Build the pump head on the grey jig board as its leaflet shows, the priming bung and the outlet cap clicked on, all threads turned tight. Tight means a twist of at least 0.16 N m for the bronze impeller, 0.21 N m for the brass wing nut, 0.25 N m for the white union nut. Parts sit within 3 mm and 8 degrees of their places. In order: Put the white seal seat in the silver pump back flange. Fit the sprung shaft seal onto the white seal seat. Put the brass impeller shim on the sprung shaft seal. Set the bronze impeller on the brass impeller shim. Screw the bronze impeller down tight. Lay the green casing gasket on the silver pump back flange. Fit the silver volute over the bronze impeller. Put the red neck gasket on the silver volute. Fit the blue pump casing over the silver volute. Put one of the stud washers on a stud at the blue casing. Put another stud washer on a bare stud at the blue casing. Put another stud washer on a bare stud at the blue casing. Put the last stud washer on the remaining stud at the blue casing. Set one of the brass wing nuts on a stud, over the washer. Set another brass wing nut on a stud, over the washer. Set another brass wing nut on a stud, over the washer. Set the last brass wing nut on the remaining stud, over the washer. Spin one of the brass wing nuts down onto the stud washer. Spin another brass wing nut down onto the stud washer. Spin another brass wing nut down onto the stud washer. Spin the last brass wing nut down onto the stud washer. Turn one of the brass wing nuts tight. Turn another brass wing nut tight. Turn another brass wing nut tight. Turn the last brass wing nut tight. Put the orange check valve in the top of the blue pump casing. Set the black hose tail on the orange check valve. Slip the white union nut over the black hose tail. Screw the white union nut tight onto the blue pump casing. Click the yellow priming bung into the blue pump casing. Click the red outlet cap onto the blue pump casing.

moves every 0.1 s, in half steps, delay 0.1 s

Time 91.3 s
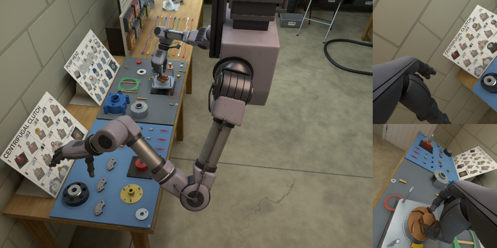C544 R463775639499600499455499411021t515521625i523570625m505544574r489540566l473537559e522700608 L407705411471594484591521463096t515512623i526395624m505394625r484394622l460398603e504713390

R501506502
hold
hold
hold
Rt500503500i500498500
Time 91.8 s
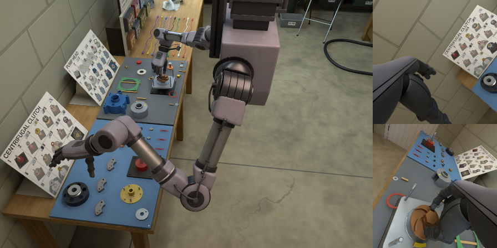C544 R463777639499600500455500411023t515520625i523573626m505544575r489540566l473537560e521700607 L407705411471594484591521463096t515512623i526395624m505394625r484394622l460398603e504713390

Rt500506500i499494500
Rt500506500
Rt500505500i499494500
Rt500505500i499494500
Rt500505500i499494500
Rt500501499i500498499
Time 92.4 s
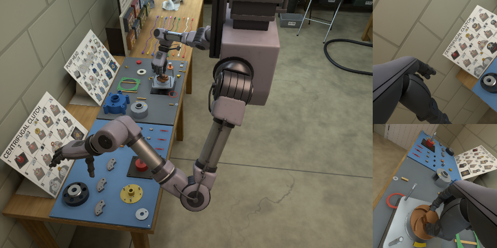C544 R463777639500600500455500411012t515527625i522565626m505544575r489540566l473537560e521700607 L407705411471594484591521463096t515512623i526395624m505394625r484394622l460398603e504713390

Rt502514496i499485495m500500498r500500498l500500499
Rt503528489i498472487m500500497r500500497l500500497
Rt504537484i497464481m500500497r500500497
R500500502500504500500t505536484m500500497r500500497l500500497
R499500504500522500500t507536484i497465481m500500497r500500497
R497500503500540500500m500500497r500500497l500500498
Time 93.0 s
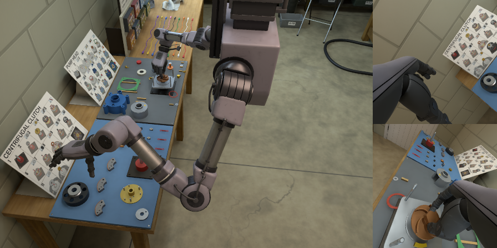C544 R463778639500600500454500411007t511530624i522562625m505544571r489540563l473537557e521700607 L407705411471594484591521463096t515512623i526395624m505394625r484394622l460398603e504713390

R499498504502548500500m500500497r500500497l500500498
R499498504502552500500
R499500504500554502500t511535484m500500497r500501497l500501498
R499500506500552502500
R499500504501552502500m500500497l500501498
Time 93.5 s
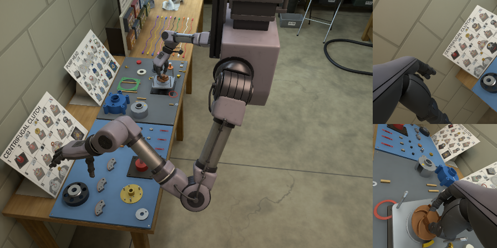C544 R463778639501600500421500438007t510531623i522562625m505544566r489540558l473538554e540702610 L407705411471594484591521463096t515512623i526395624m505394625r484394622l460398603e504713390

R499500504501552502500t511535484m500501498r500501499
R499500504500550500500
R501500504500550500500i497465480m500501499r500501499l500501499
R501500504501552502500
R501500504501552502500
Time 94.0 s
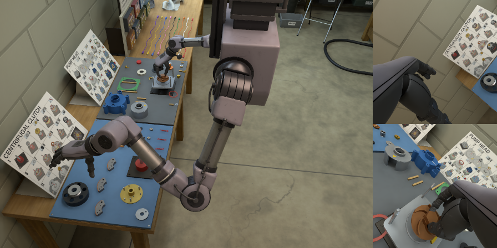C544 R464778639501600499402501481007t511531624i522562625m505545563r488542556l473539551e554702610 L407705411471594484591521463096t515512623i526395624m505394625r484394622l460398603e504713390

R501500504502552500500t513535484r500501500l500501500
R501498504502550500500
R501498504502538500500t515536484
R501498504502526500500
R501498504502520500500t517536483
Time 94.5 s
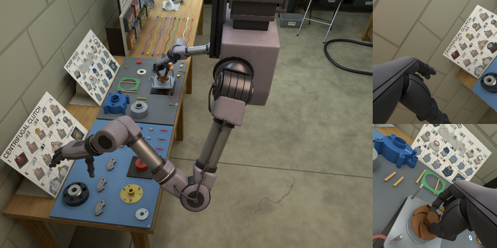C544 R464778639500600500403500524007t508531623i522561625m505545563r488543556l472540551e560707604 L407705411471594484591521463096t515512623i526395624m505394625r484394622l460398603e504713390

R501498504502518500500
R500498502500498500500
hold
Rt519536483
hold
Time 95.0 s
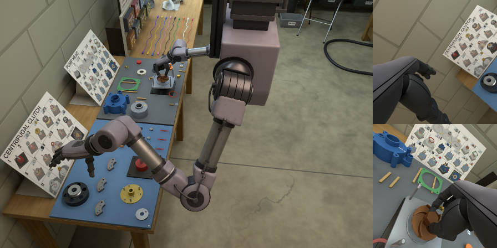C544 R464778639499600500404499530007t508531623i522561625m505545563r488543556l472540551e560708603 L407705411471594484591521463096t515512623i526395624m505394625r484394622l460398603e504713390

hold
R500498502500496500500t513528489i498472487
R500496502500492500500t505510498i499490497
R500494502500486500500t500499500i500501500
R500488502500480500500
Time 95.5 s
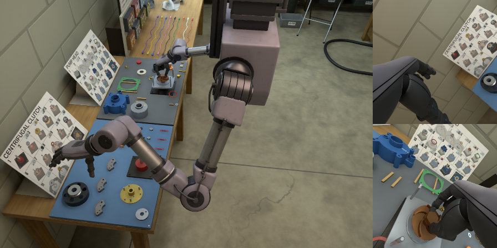C544 R464777639499600500403500522009t508530624i522563626m505545563r488543556l472540551e560707605 L407705411471594484591521463096t515512623i526395624m505394625r484394622l460398603e504713390

R500478502500480500500
R500470500500486500500t500500499i500500499
R502464499500504500500t501496500i500503500m500499502r500499502l500499502
R502458500500522500500t504493501i501507501m500499506r500499505l500499504
R500464500500526500500t505492501i501510501r500499505l500499504
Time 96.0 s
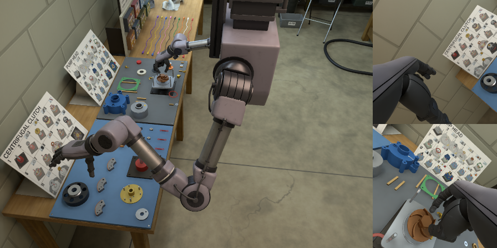C544 R464770639499600500401499517012t509527623i522565625m505544564r488542557l472540552e562701610 L407705411471594484591521463096t515512623i526395624m505394625r484394622l460398603e504713390

R498476500500522500500i501507500m500500506r500499505l500499504
R500490500500512500500t502497500i500503500m500500505r500499504l500499504
Rm500500505r500498504l500499504
Rt501499500r500499503l500499502
R500500500t501500500
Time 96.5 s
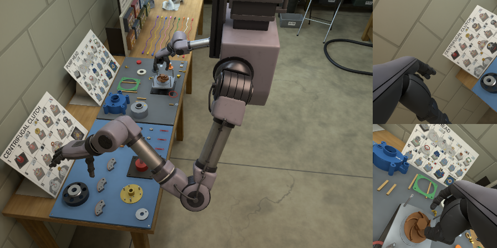C544 R464765639499600500405499530023t514520624i523573626m505544573r489540565l473538559e564699611 L407705411471594484591521463096t515512623i526395624m505394625r484394622l460398603e504713390

hold
B498496503
B496489509
B492481516
B489473523
B486466530
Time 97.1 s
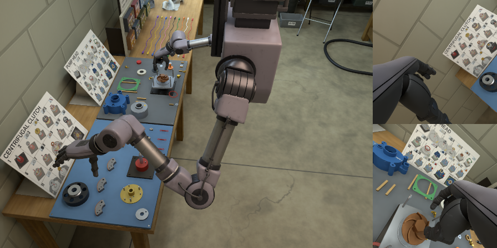C544 R461765642499600500404499526023t515520624i523573626m505544574r489540566l473538559e563699619 L413705411472594483592521466096t515512623i526395624m505394625r484394622l460398603e513713395

B485460534
B482453540
B480447544
B479443548
B478440551
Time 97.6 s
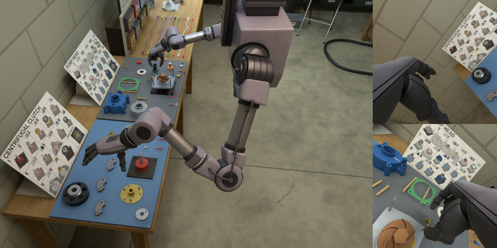C544 R453765650499600500401499514023t515520624i523573626m505544574r489540566l473538559e557699638 L435705415474594480595521478096t515512623i526395624m505394625r484394622l460398603e534713410

B476437554
B476436555
B476434556
B476435555
B476435555
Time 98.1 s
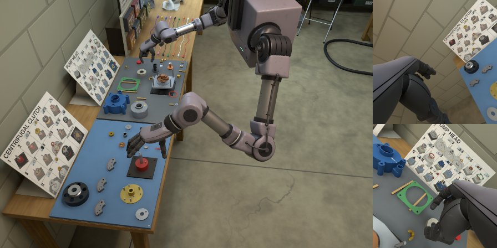C544 R437765661499600500400499491023t515520624i523573626m505544574r489540566l473538559e538699676 L471705428479594474598521500096t515512623i526395624m505394625r484394622l460398603e572713450

B477438552
B478440551
B479444548
B481450543
B483454539
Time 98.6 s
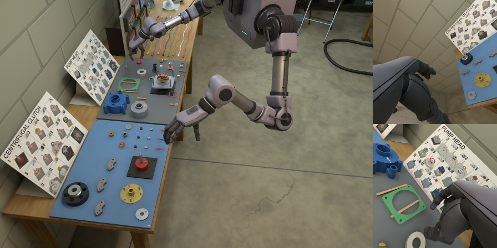C544 R422765668499600500403499474023t515520624i523573626m505544574r489540566l473538559e522699697 L496705445484594471596521517096t515512623i526395624m505394625r484394622l460398603e590713478

B485461533
B487468527
B490475522
B493484514
B496491508
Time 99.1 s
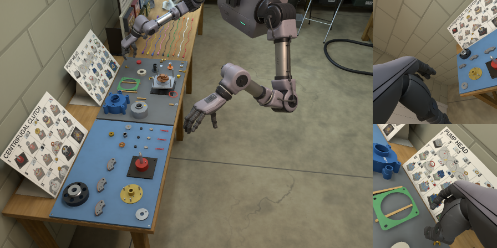C544 R412765671499600500407499463023t515520624i523573626m505544574r489540566l473538559e507699712 L512705458488594470593521529096t515512623i526395624m505394625r484394622l460398603e600713503

hold
hold
hold
hold
hold
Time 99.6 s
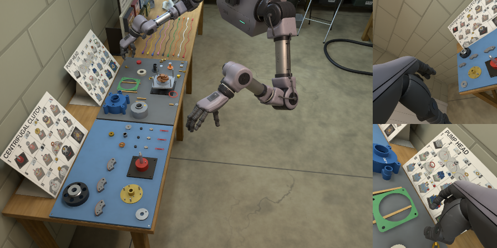C544 R410765670499600500408499461023t515520624i523573626m505544574r489540566l473538559e505699713 L514705459488594469593521530096t515512623i526395624m505394625r484394622l460398603e601713505

Rt500499500i500501500
Rt500493501i501508501
Rt500482502i502520502
Rt500474500i502523500
Rt500476498i502522497
Rt500485497
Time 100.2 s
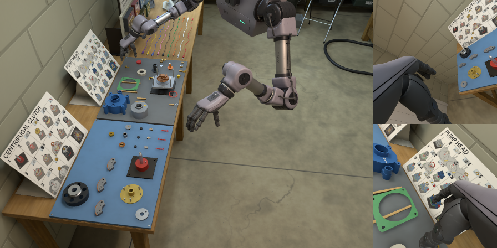C544 R410765670499600500408499461056t515498626i525595627m505544574r489540566l473538559e505699713 L514705459488594469593521530096t515512623i526395624m505394625r484394622l460398603e601713505

hold
hold
hold
R494508492500498500500t500503501i499494501
R488520482500496500500t500506501i499491501
R480534466500492500500t500509501i499489500
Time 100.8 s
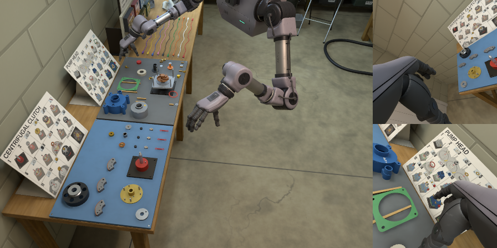C544 R410766670499600500408499461070t515488623i526603625m505544574r489540566l473538559e505700712 L514705459489594469593521530096t515512623i526395624m505394625r484394622l460398603e601713506

R473546454500490500500t500510500i499490499
R465556442500488500500t500510499i499490495
R465556442502486500500t500510494i499491491
R465556444502486500500t500510489i499491487
R470550449500488500500t501510486i500491489
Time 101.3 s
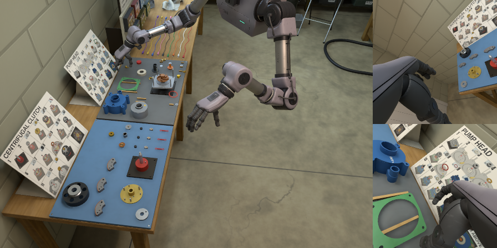C544 R402779657500600500413500451044t515505623i524584620m505544574r489540566l473538559e500715690 L514705459489594469593521530096t515512623i526395624m505394625r484394622l460398603e601713506

R477538461500492500500t500510490i499491494
R486524476502496500500t500510495i500496498
R494512490t500504499i500497500
Rt500503499i500497500
R500498500i500498499
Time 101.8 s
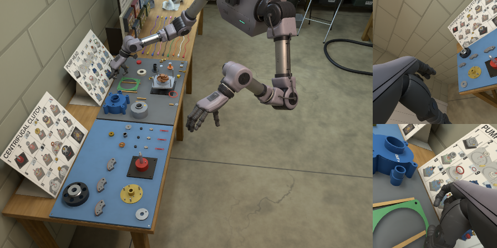C544 R397788648500600500416500446023t515520609i523573610m505544574r489540566l473538559e493718675 L514705459489594469593521530096t515512623i526395624m505394625r484394622l460398603e601713506

Rt501507498i500494498m500500498r500500498l500500499
Rt500502500i500499500m500499500r500499500l500500501
Rt500502500i500497500r500500499l500501500
R498504493t499498501i500502501m500500501r500500501l500500501
R497512481
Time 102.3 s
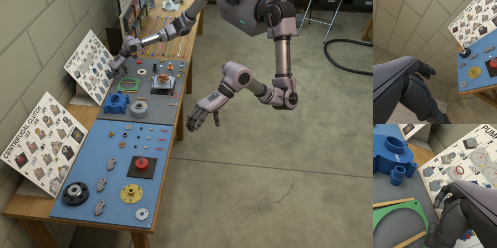C544 R397788648500600500416500446017t516524608i523568609m505543574r489540565l473538559e493718675 L514705459489594469593521530096t515512623i526395624m505394625r484394622l460398603e601713506

R495526464t500499500
R495540449
R495544449
R495542462
R497534481
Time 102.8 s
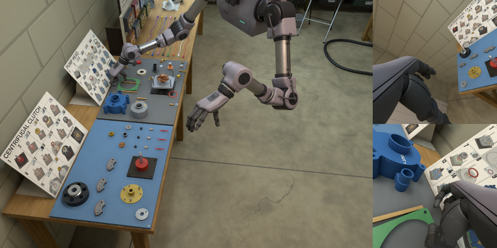C544 R395796638500600500416500446019t515523608i523570609m505544574r489540566l473538560e489718662 L514705459489594469593521530096t515512623i526395624m505394625r484394622l460398603e601713506

R500522494
R500510500
hold
hold
hold
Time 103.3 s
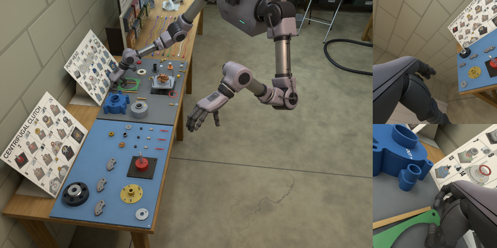C544 R395801635500600500416500446019t515523608i523570609m505544574r489540566l473538560e487717657 L514705459489594469593521530096t515512623i526395624m505394625r484394622l460398603e601713506

hold
Rt500503500i500497500
Rt500505500i500495500
hold
Ri500495500
Rt500498500i500499500
Rt501501499i500497498m500500499r500500499l500500499
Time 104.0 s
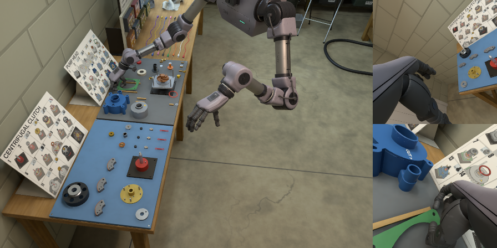C544 R395801635500600500416500446014t515526609i523566610m505544574r489540566l473538560e487717657 L514705459489594469593521530096t515512623i526395624m505394625r484394622l460398603e601713506

Rt501505498i500495497m500500497r500500497l500500497
Rt501507498i500493497
Rm500500497r500500497l500500497
Rm500500497r500500497l500500498
Rm500500497l500500498
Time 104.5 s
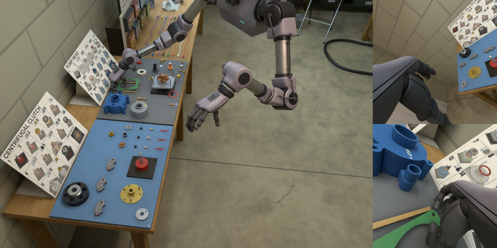C544 R395801636500600500416500446014t515525609i522565609m505544570r489540562l473538556e487717657 L514705459489594469593521530096t515512623i526395624m505394625r484394622l460398603e601713506

Rm500500497r500500497l500500498
hold
R500498500m500500497r500501497l500501498
R500494500
R500482500m500500497r500501498l500501498
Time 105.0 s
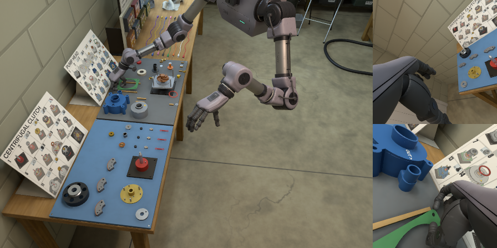C544 R395801635500600500416500446014t515525609i522564609m505544566r488541558l473538553e487717657 L514705459489594469593521530096t515512623i526395624m505394625r484394622l460398603e601713506

R500466500
R500446500
R500430500t502507497m500501499r500502499l500501499
R500420500
R500416500
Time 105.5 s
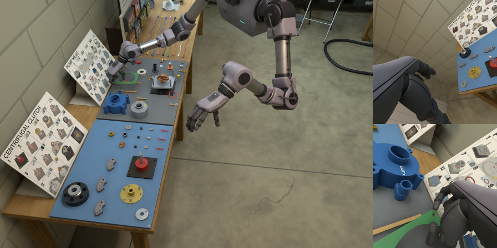C544 R395787635500600500416500446014t515525609i522564609m505544563r488542556l472539551e491719664 L514705459488594469593521530096t515512623i526395624m505394625r484394622l460398603e601713505

R504420501
R513430499
R532448496
R553472493
R570490491
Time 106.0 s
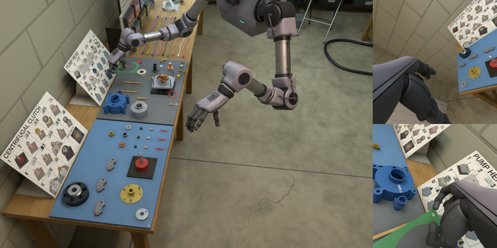C544 R400768635499600500416500446014t515525609i522564609m505545563r488543556l472540551e496719674 L514705459488594469593521530096t515512623i526395624m505394625r484394622l460398603e601713505

R580498487
R582500488
R584502488
R585504489
R585504489
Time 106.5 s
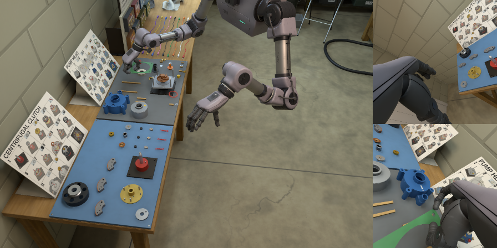C544 R424768632499600500416500446014t515525609i522564609m505545563r488543556l472540551e517724682 L514705459489594469593521530096t515512623i526395624m505394625r484394622l460398603e601713505

R584502488
R582502488
R578504487
R571510489
R551514493500498500500
